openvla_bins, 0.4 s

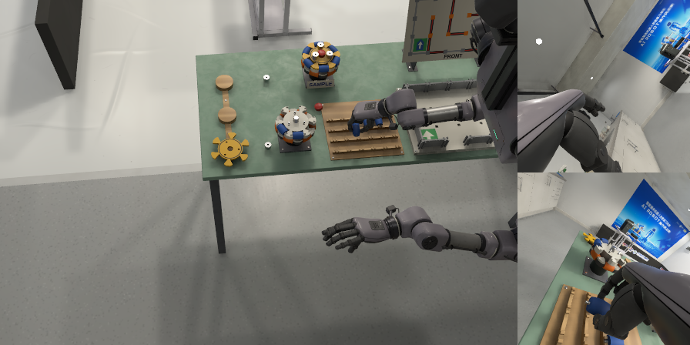R 356 -158 2022, -14 50 85, -96 -28 1, 11, tips 14 28 124, 22 64 125, 5 44 64, -12 41 57, -27 39 52. L 230 199 1585, -70 59 39, 69 43 58, 96, tips 15 12 123, 26 -105 124, 5 -106 125, -16 -106 122, -40 -102 103. Base. Camera 2556, 1 -51 -86

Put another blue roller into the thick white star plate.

60 113 104 134 120 183 0 128 128 128 128 128 128 128 129 127 128 129 127 128 129 127 128 128 128 128 128 128 255 128 128 128 128 128 128 128 128 128 128 128 128 128 128 128 128 128 128
